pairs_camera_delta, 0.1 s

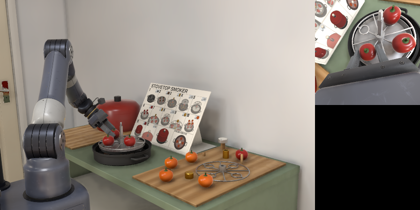R -196 126 1727, 72 69 5, -15 22 -97, 48. Base. Camera 562, -3 -98 -20

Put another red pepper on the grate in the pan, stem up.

position x=+0 y=+1 z=+0 grip=+14 | base forward=+0 left=+0 turn_left=+0.0
